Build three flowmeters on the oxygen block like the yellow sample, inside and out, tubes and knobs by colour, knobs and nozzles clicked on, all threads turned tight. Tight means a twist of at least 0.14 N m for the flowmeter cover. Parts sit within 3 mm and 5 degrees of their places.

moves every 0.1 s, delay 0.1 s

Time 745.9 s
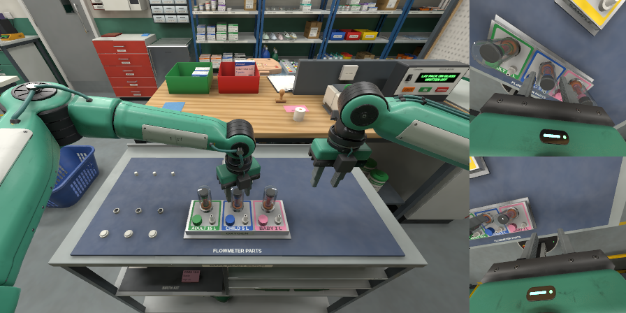C541 R561598328500600500600500499042e645565294 L505623336500600500588500547050e416547327 E500541

L499499499500444500500
L500499499500445500500
L499499499500445499500
L499499499500444499500e501493499
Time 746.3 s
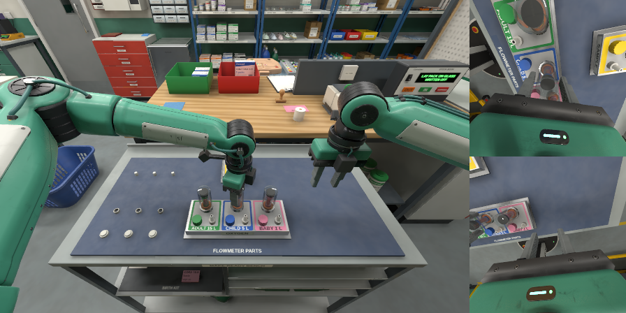C541 R561598328500600500600500499042e645565294 L505623336500600500525500597050e416545327 E500541

L499499499500444500500
L499499499500445500500
L499500499500445500500
L499499499500444500500e503492499
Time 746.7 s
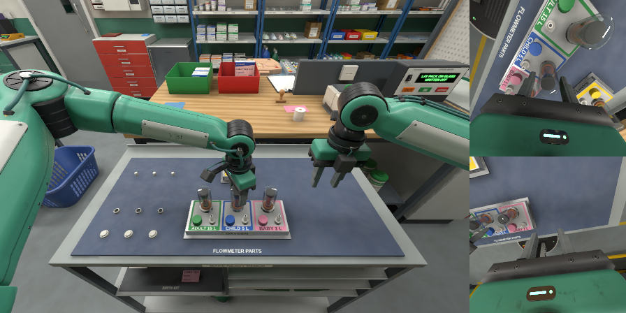C541 R561598328500600500600500499042e645565294 L505623336500600500446500584050e417542326 E500541

L499499499500444500500
L500499498501445500500
L500499498501445500500e503490498
L499499499500445499500
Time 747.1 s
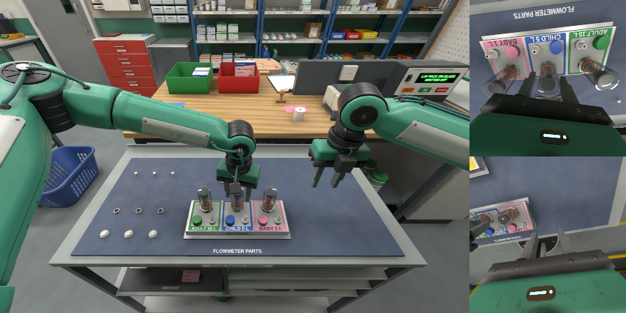C541 R561598328500600500600500499042e645565294 L505623336499600500401499517050e418538326 E500541

L499500499500445499500
L499499499500444500500e505489498
L499499499500444500500
L499499499500445500500
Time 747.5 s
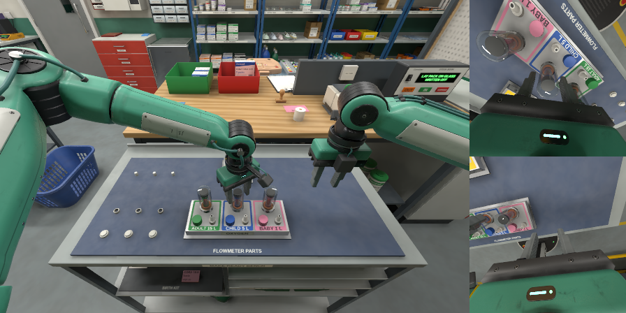C542 R561598328500600500600500499042e645565294 L505623336500600500421500439050e420534325 E500541

L499500499500445500500
L499499499500455500500
L499499499500476499500
hold
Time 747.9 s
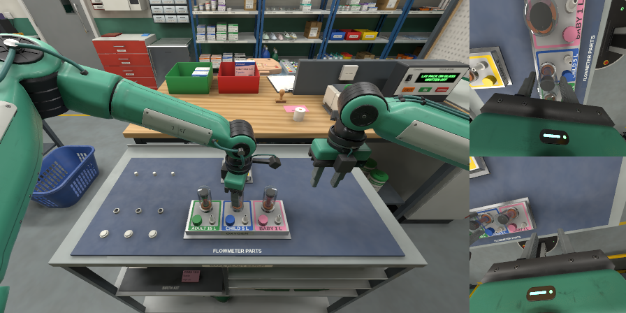C541 R561598328500600500600500499042e645565294 L505623336500600500480500402050e422529324 E500541

hold
hold
L500499499500523500485e500505502
L499499499500546501500
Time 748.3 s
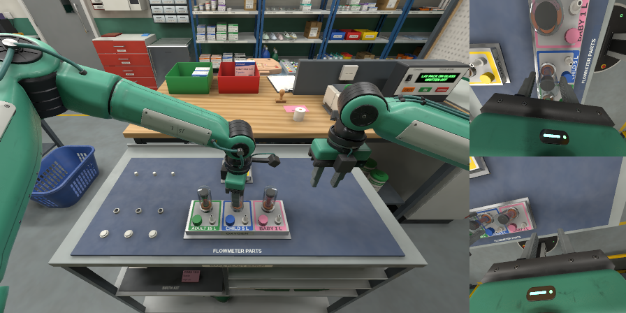C541 R561598328500600500600500499042e645565294 L505623336500600500478500402050e422529324 E500541

L499499499500555500500
L499499500500556500500
L499499500501556500494
L499499501501556500500e497510502
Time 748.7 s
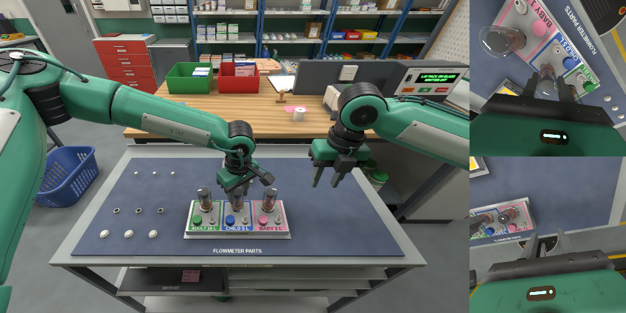C541 R561598328500600500600500499042e645565294 L505623336500600499414500449039e420534325 E500541

L500499501501555500500
L500499501501555500500
L501499502501556500500
L501499502501556500500
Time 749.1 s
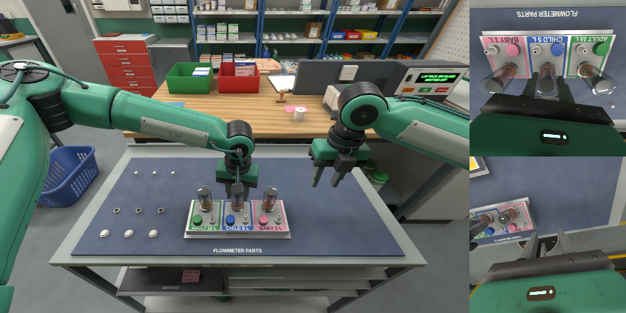C541 R561598328500600500600500499042e645565294 L505623336500600499404500528039e418538326 E500541

L501499501501556500500e500507502
L502499501501556500500
L502499501501555500500
L502499501501555500500
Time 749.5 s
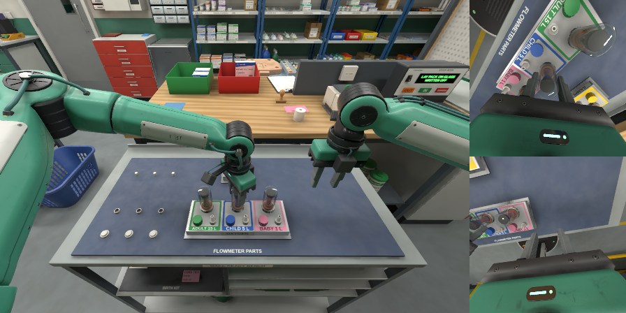C541 R561598328500600500600500499042e645565294 L505624336500600499456501590039e417542326 E500541

L503499500501556500500
L503499500501556500500e501504501
L503499499501556500500
L503499499501556500500
